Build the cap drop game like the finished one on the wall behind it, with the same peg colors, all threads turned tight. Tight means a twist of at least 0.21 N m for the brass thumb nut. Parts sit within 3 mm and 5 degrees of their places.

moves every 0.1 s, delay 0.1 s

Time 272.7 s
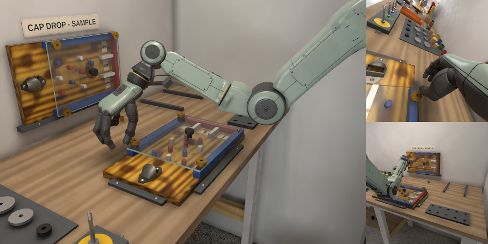C523 R452597449497600498416496445023t524542646i531584650m508584650r487549580e554569449

R524501498t494486503
R519502486t500482504
R511504477t504480504
R498506476t508485503
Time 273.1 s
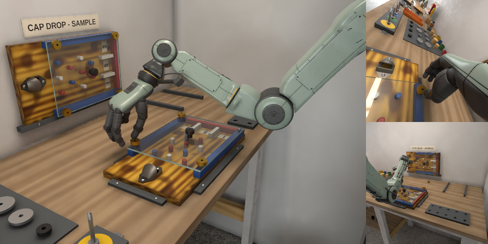C523 R459595448496600499416496445032t506532646i531584650m508584650r487549580e560573449

R486509482t512492502
R480509494t516499502
R480508504t520510502
R487508513t519519501
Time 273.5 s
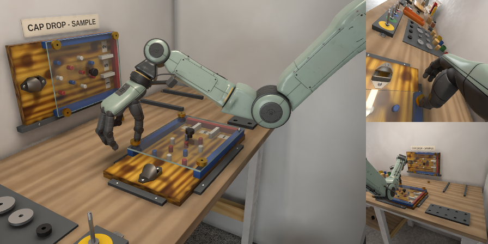C523 R454595444498600500416498445059t513506648i531584650m508584650r487549580e556571446

R495509518t513527500
R506509516t506530498
R515510512t499530497
R521510505t496526497
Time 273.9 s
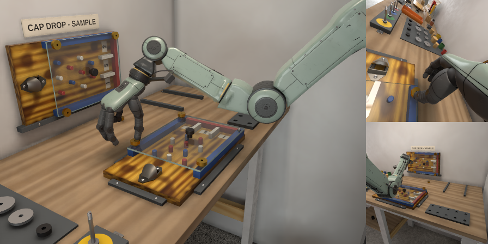C523 R455595451499600499416499445044t531521649i531584650m508584650r487549580e554568450

R523510499t495519497
R515509496t496511498
Rt499502500
Rt501497501
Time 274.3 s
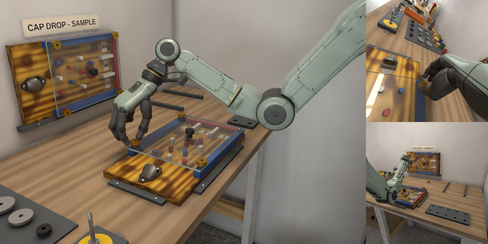C523 R462596452497600499416497445022t521543646i531584650m508584650r487549580e561574450

Rt501494502
R501506498t501491502
R501499499t501489503
R501494499t502487503
R500501500t501487503
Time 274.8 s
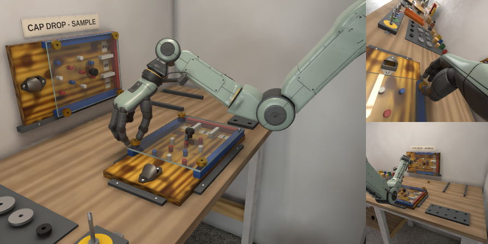C523 R462595451497600498416497445026t520539647i531584650m508584650r487549580e561574449

R500510500t499495501
R501509500t498499500
hold
R500500500
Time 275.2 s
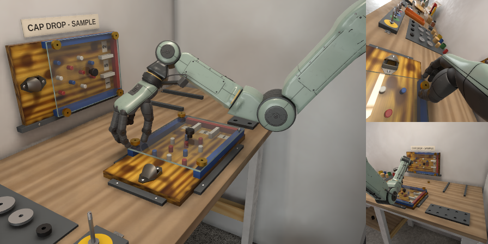C523 R462597451497600498416497445037t520528649i531584650m508584650r487549580e562574449

hold
R499500500
R496499498
R493499495
R495500487
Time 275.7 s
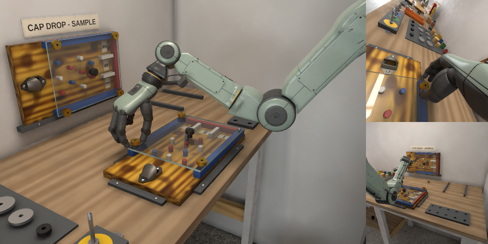C523 R461597451497600498416496445036t520529649i531584650m508584650r487549580e561574449

R497500481
R492501480t502507499
R483501485t502510498
R478500497t499512498
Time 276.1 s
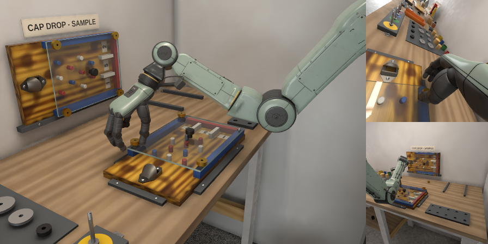C523 R459597444497600498416497445044t521521650i531584650m508584650r487549580e560574447

R479500508t496510498
R487500518t495505499
R498500522t497500500
R510500519t499496501
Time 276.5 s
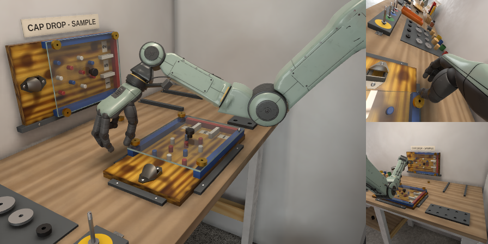C523 R451597446497600498416497445031t520534647i531584650m508584650r487549580e554569448

R517499512t500495501
R521501501t501492502
R521501491t503491502
R514501481t506493502
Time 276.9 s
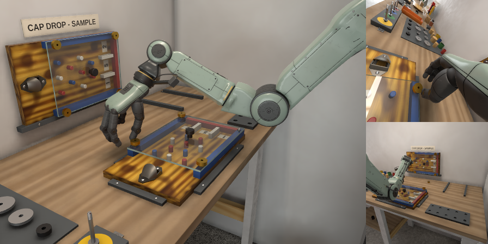C523 R456597452496600498416496445033t514532648i531584650m508584650r487549580e558571450

R503500476t507498501
R491500479t507503500
R481500486t505507499
R478500498t501510499
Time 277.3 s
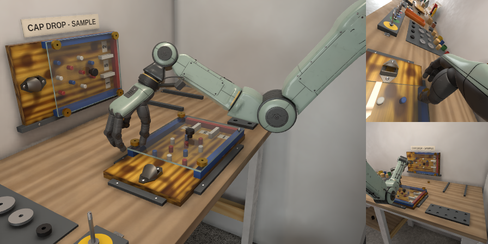C523 R459597444497600498416497445046t522519650i531584650m508584650r487549580e560574447

R479500509t496511498
R485500520t494507499
R494500526t492503499
R510500523t493499500
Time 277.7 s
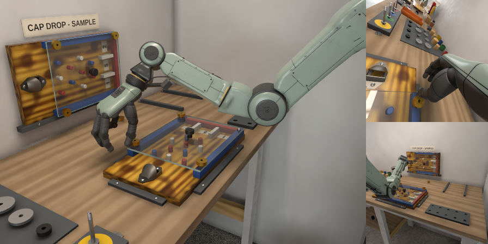C523 R451597446497600498416497445032t524533648i531584650m508584650r487549580e554569448

R523500515t496497500
R528500502t499496501
R525500492t501497501
R514500493
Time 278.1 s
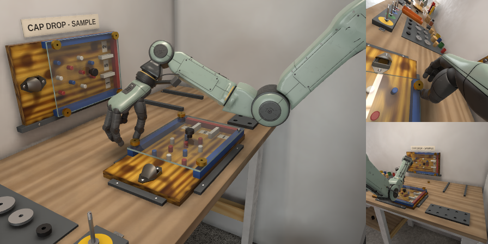C523 R458597453497600498416496445034t518530648i531584650m508584650r487549580e559572451

hold
hold
hold
hold
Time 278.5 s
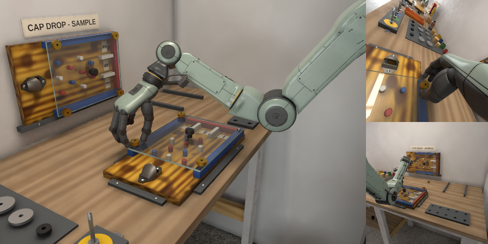C523 R462597451497600498416496445036t519529649i531584650m508584650r487549580e562574449

R500500499501495499500
R499501499501490498500
R498502500501488498500
R499502500501489498500
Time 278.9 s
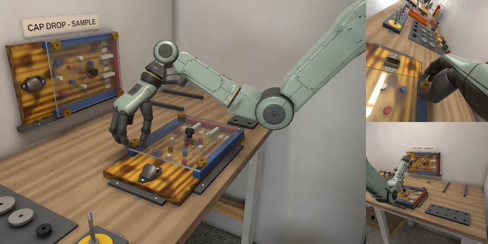C523 R462597451498600499421498439036t519529649i531584650m508584650r487549580e560573450

R500500500501494499500
hold
hold
Rt500502500i500498500m500499500
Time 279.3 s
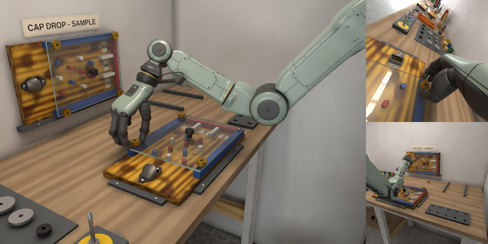C523 R462598451500600500427500431036t519529649i531584650m508584650r487549580e557570451

Rt500505500i500495500m500496500
Rt500505500m500496500
Rt500505500i500495500m500496500
Rt500499500i500495500m500496500
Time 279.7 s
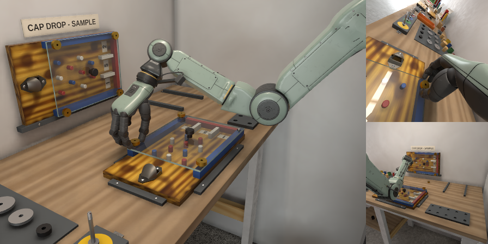C523 R462598451500600500427500432029t519532649i531580650m508581650r487549580e557571451

Rt500499500i500495500m500496500
Ri500495500m500496500
Ri500494500m500496500
Ri499494500m500496501
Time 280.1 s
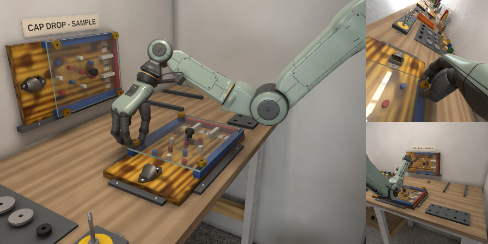C523 R462598451500600500427500432025t519531649i531574650m508576650r487549580e557571451

R500500500i499500499m500496500
Rm500495500
Rt500504499i500497499m500499499
Rt501513497i499491498m500496498r500500498
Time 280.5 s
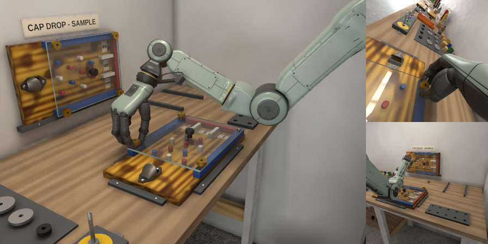C523 R461598451500600500427500432023t519531649i531573650m508572650r487549580e557570451

Rt502521495i498487497m500492496r500500496
R500500500500501500500t502521494m500491496
R500500500500508500500r500500496
R500500500500515500500r500500497
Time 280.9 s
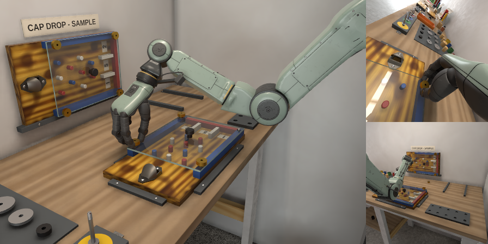C523 R461598451500600500427500432019t519533649i531571650m508571650r487549576e557571451

R500500500500518500500t503520495r500500497
R500500500500519500500r500501497
R501500500500519500500
R501500500501519500500t504521494i498488496m499491496r500501497
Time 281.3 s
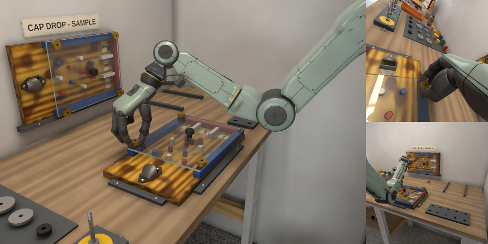C523 R461598451500600500412500453019t518533649i531571650m508571650r487549572e561574448

R500500499501519500500t504524493i498486495m499490495r500501497
R500500499500519500500t504526492i497485495m499489495r500501497
R500500499500519500500t505528491m499488494r500501498
R501500499501518500500
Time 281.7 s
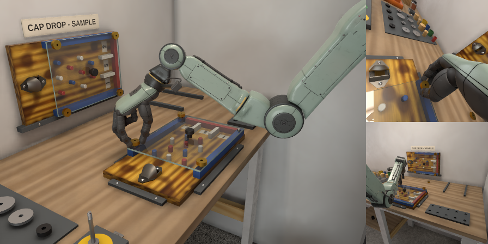C523 R461598451500600499402500480019t518533649i531571650m508571649r486551569e566577444

R500500499501511500500i498485494r500501499
hold
hold
R500500499500508500500
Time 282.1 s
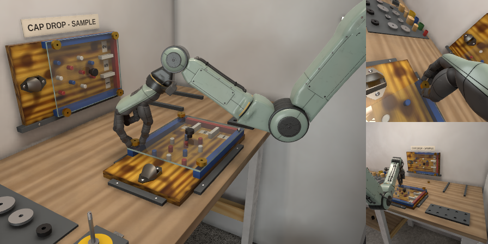C523 R461598451500600500400500498018t517533649i532570650m508571649r486552567e567578442

R501500499500516500500
R501500499500519500500t507528491
R500500499500519500500
R500500499500519500500
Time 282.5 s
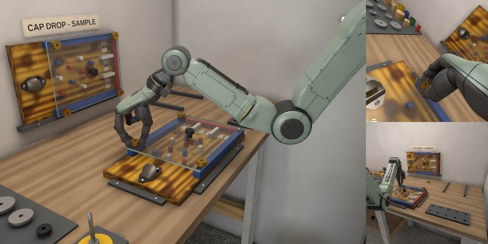C523 R461598451500600500401500517018t516534649i532570650m508571649r486552567e568579440

R500500499500520500500
R500500499501520500500t509528491
R500500499501519499500
R500500499500519499500
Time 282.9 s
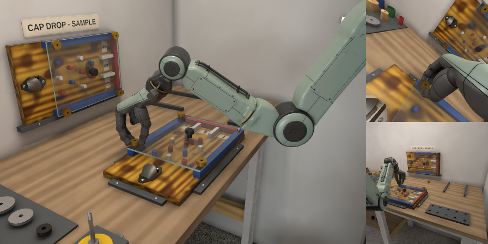C523 R462598451499600500410499544018t516534648i532570650m508572650r486552567e568579436

R500500499500518500500
R500499499500512500500t511527491m499486494
hold
hold
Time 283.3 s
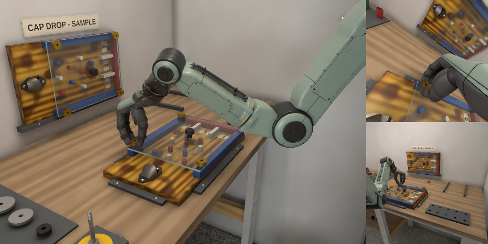C523 R461598451500600500423500564017t519535648i532569650m507573650r486552567e565578434

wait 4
Rt506525492m500484493
hold
hold
R501499500500509500500
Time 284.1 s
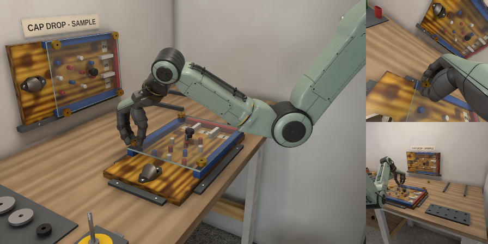C523 R461598451500600500424500565017t520535648i532569650m507573650r486552567e565578433

R501499500500517500500
R500499499500519500500
R500499500500519500500
R501499500500519500500
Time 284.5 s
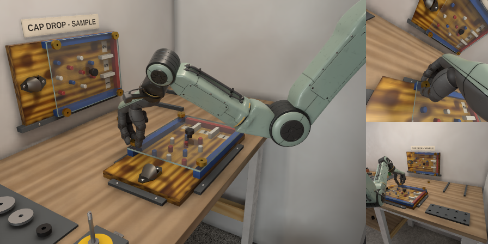C523 R461598451500600500438500578016t519535648i532568649m507573650r486552567e562576432

R501499500500518500500
R501499500500512499500
hold
hold
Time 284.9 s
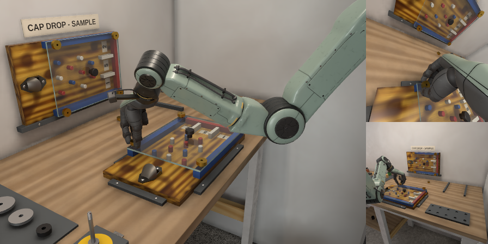C523 R461598451500600500458500591016t517536648i532568649m507573650r486552567e558573429

R501499500500509500500
R501499500500517500500
R501499500500519500500
R501499500500520500500t511525492m500483492
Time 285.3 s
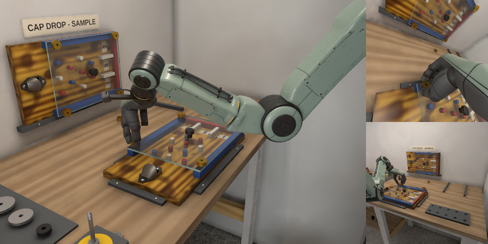C523 R461598451500600500469500595016t517536648i532568649m507573650r486552567e555571429

R501499500500520500500
R502499500500518500500
R502499499500512500500
hold
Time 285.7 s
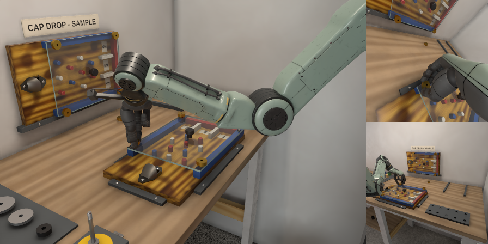C523 R461598451499600500496500600016t516536648i532567649m508574650r486552567e549566427

Rt514525492i496488496
hold
Rt511519495i497491497m499486494
Rt504507499i499497499m500495499
Rt500499500i500500499m501500500
Ri500501500m500501500
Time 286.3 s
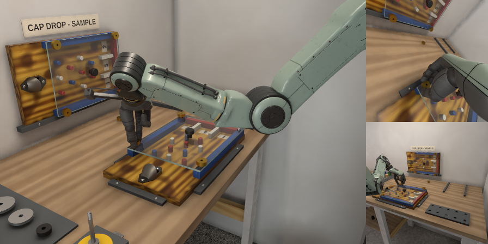C523 R461598451499600501500499600018t515535648i532568650m508575651r486552567e548566427

hold
Rt500499499i499501499m499500499
R501500500t500497500i499502499m500502499
Rt502494500i499509500m500506499r500498503
Rt503495501i499513500m500506499r500497507
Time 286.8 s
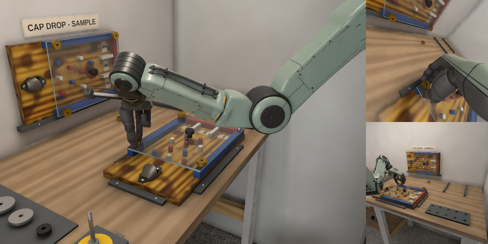C523 R461598451500600501501499600023t515533648i533571649m508578651r486552567e548565427

Rt503498501i498513500m500503500r500497508
Rt502501501i499505500r500499507
Ri499499500m500499500r500500505
Rr500500504
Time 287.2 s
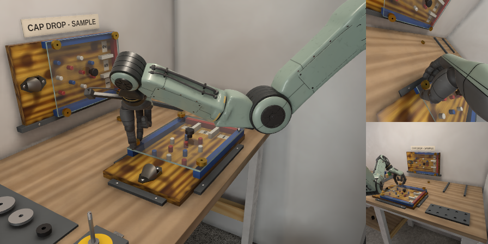C523 R462598451500600500501500600036t518529649i531585650m508583650r487548576e548565427

Rt501501500
hold
R500498500t501498500i500501501m500502500
R500489501500498502500i500502501
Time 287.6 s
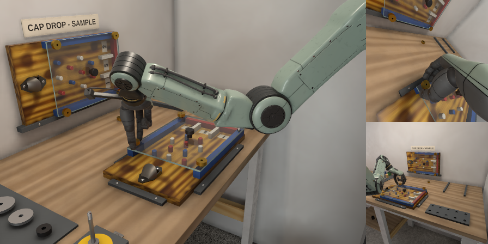C523 R462598451500600500501500600033t519530649i530582650m508582650r487548579e548565427

R499481505501497503500i500502500
R495481519501498501500
R489486533500498499500
R485493543500497500500
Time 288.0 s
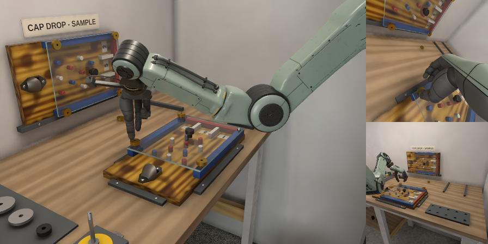C523 R460590457498600501498499600037t520528649i531584650m508584650r487548579e547565428

R484498548501495501500
R485500549502494502500
R485499549502494504500
R484500549502494504500
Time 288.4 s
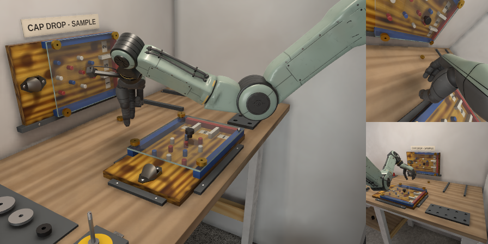C523 R453590477496600502490497599037t520528649i531584650m508584650r487548579e543561438

R484500549502494503500
R484500549502494503500
R484500549501494504500
R484500549501494504500
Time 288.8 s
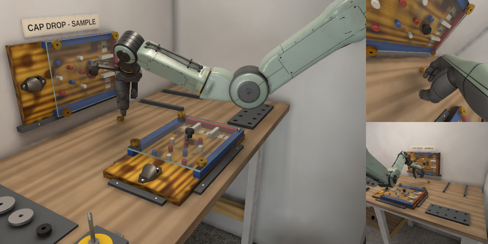C523 R445590499493600504481495598037t520528649i531584650m508584650r487548579e541557448

R485501548501494504500
R486506544502495504500
R487512539502496503500
R492518525501497502500
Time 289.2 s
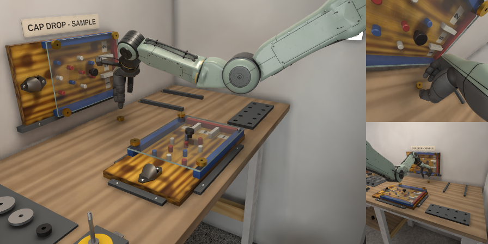C523 R439592519488599504474493596037t520528649i531584650m508584650r487548579e538550459

R496519512
R498513503
hold
hold
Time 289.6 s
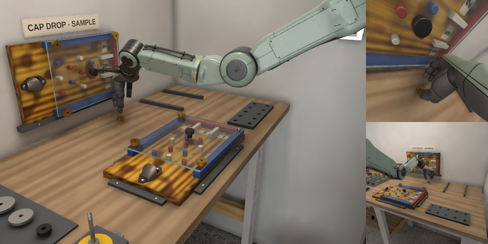C523 R437598524487599504472492596037t520528649i531584650m508584650r487548579e537547463

R501509500500499501500
R502518500500498501500
R502522500500497500500
R501519500500497500500
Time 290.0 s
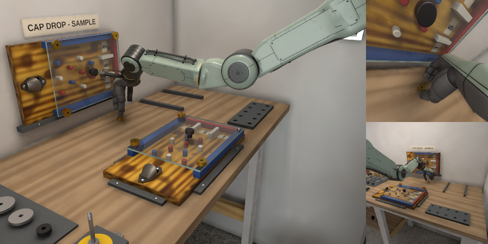C523 R437603524486599504470492595037t520528649i531584650m508584650r487548579e538549463

R501514500
R500508500t500503500i500499500m500498500
R500504500t500507500i500496500m500495500
Rm500495500
